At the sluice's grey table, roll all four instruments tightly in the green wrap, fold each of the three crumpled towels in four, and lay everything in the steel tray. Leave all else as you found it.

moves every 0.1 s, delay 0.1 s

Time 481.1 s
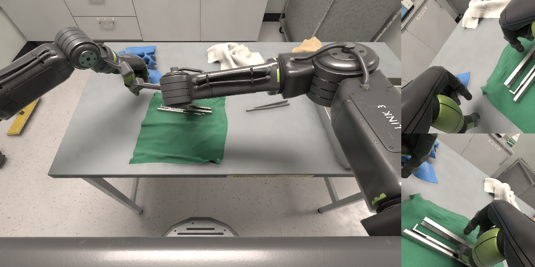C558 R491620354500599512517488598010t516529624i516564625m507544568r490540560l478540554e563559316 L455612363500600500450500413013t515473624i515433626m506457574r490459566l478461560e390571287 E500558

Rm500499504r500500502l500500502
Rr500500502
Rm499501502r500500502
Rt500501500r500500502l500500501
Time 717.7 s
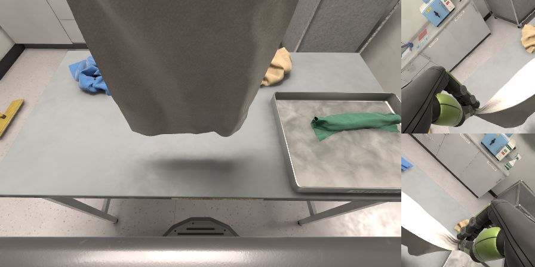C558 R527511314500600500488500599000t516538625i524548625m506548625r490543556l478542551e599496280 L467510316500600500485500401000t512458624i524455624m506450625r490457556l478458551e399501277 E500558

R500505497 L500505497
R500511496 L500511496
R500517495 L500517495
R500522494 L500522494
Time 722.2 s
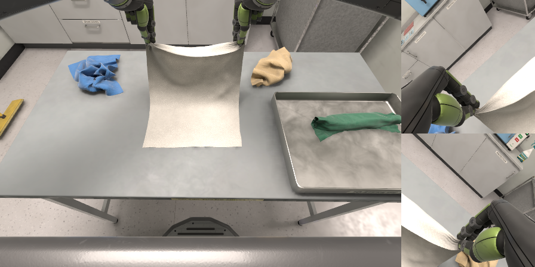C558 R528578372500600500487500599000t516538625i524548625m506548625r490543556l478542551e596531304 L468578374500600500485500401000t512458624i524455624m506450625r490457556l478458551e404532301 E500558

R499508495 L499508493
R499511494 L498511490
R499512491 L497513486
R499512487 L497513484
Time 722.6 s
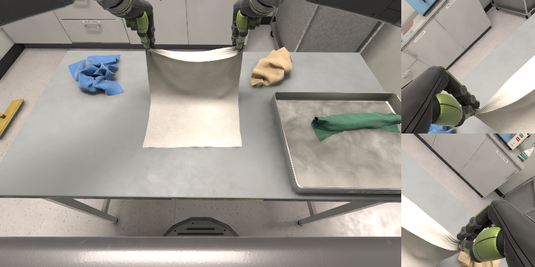C558 R528581371500600500487500599000t516538625i524548625m506548625r490543556l478542551e597532304 L467581371500600500485500401000t512458624i524455624m506450625r490457556l478458551e402534300 E500558

R500511482 L499511481
R500510479e506499496 L500509478
R500508478e506499496 L500508477
R500507478 L499507477
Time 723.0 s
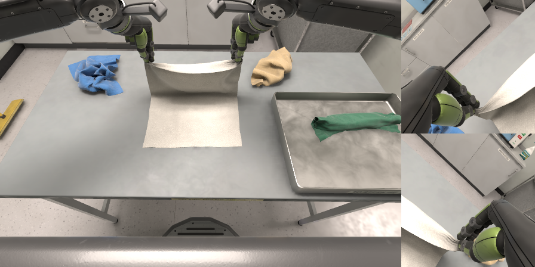C558 R528587364500600500487500599000t516538625i524548625m506548625r490543556l478542551e599533303 L466587364500600500485500401000t512458624i524455624m506450625r490457556l478458551e398536297 E500558

R499509478 L500508478
R500510478 L500510478
R500510478 L500510479
R500510479 L500510479e495502495
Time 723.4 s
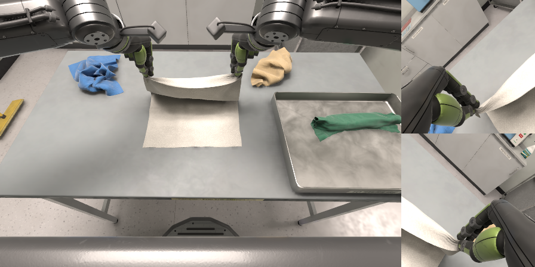C558 R527591355500600500488500599000t516538625i524548625m506548625r490543556l478542551e603535301 L466591354500600500485500401000t512458624i524455624m506450625r490457556l478458551e394538295 E500558

R500511479 L500511478e495502495
R500512479 L500511479e494505495
R500513480 L500512480e495506496
R500514481 L499514481e495506496
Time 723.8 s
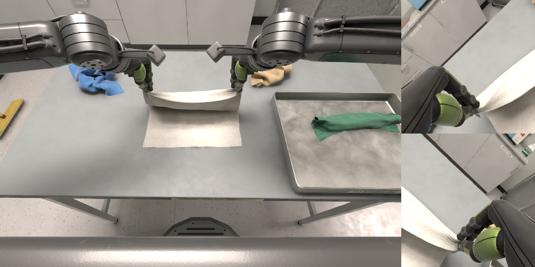C558 R527596346500600500487500599000t516538625i524548625m506548625r490543556l478542551e605537300 L466596346500600500485500401000t512458624i524455624m506450625r490457556l478458551e391540292 E500558

R500514482 L500514482
R500515482 L500515482
R500517483 L500516482
R500517483e499507501 L500516483
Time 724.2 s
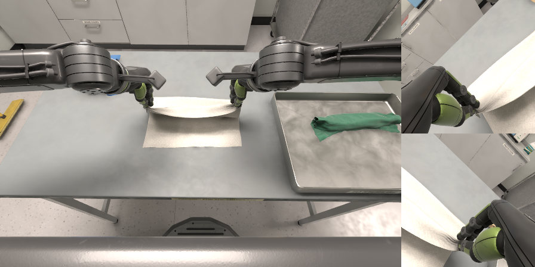C558 R527603338500600500487500599000t516538625i524548625m506548625r490543556l478542551e606541300 L466603338500600500485500401000t512458624i524455624m506450625r490457556l478458551e389543291 E500558

R500517484 L500517484
R500517485 L500518485
R500518486 L500518486
R500519487500500499500 L500518487e500508501
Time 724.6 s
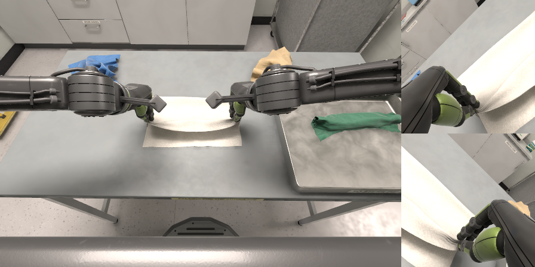C558 R527610332500600500487500599000t516538625i524548625m506548625r490543556l478542551e606544300 L466610331500600500485500401000t512458624i524455624m506450625r490457556l478458551e388547290 E500558

R500517488 L500516489
R500514490 L500514490
R500510493 L500510492
R500506496 L500506495
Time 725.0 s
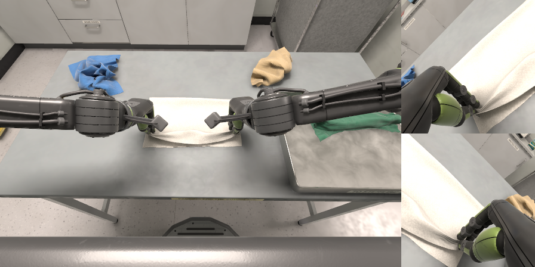C558 R527618327500600500487500599000t516538625i524548625m506548625r490543556l478542551e605549301 L466618326500600500485500401000t512458624i524455624m506450625r490457556l478458551e388551290 E500558

R501502498
hold
hold
R500499499
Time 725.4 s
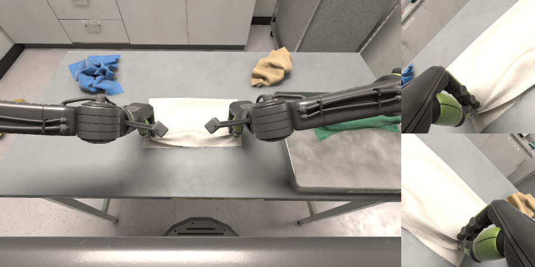C558 R527620326500600500487500599000t516538625i524548625m506548625r490543556l478542551e605551301 L465620325500600500485500401000t512458624i524455624m506450625r490457556l478458551e388552290 E500558

R500500499 L501499499
R500502498 L500501498
R501504497 L499503497
R501505496 L499504496
R501505496 L499504496
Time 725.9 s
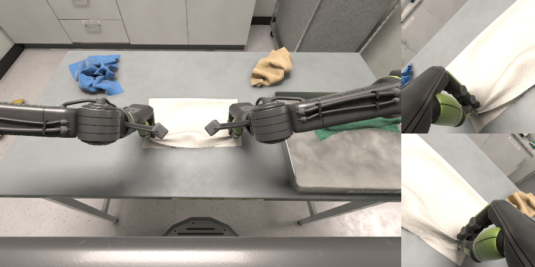C558 R527621325500600500487500599000t516538625i524548625m506548625r490543556l478542551e605552301 L465621325500600500485500401000t512458624i524455624m506450625r490457556l478458551e388553290 E500558

hold
R500502498
R500502499
hold
Rt502529487i495487494m498488492 Lt506472487
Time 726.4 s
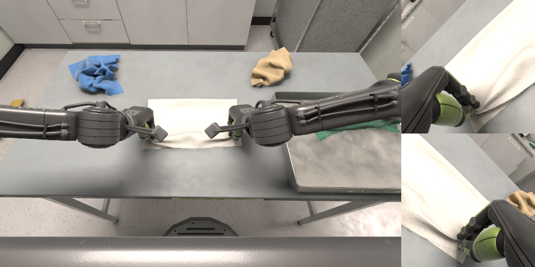C558 R527622325500600501487500599000t516538625i524548625m506548625r490543556l478542551e605553302 L465622324500600500485500401000t512458624i524455624m506450625r490457556l478458551e388554289 E500558

Rt501517493i498497499m500498497r500499502l500499501 Lt505485493i498500499m500502497r500501502l500501501
Rt499493499i501517502m500519501r500497506l501498505 Lt503511501i501482503m501485501r500502506l501501503
Rt499475500i502531501m500528501r500498507l501497506 Lt503528501i500467502m501472502r500501506l501502507
Rt498470500i501529499m499532500r500499505l501498506 Lt504534501i500469500m500476501r500502508l501501505
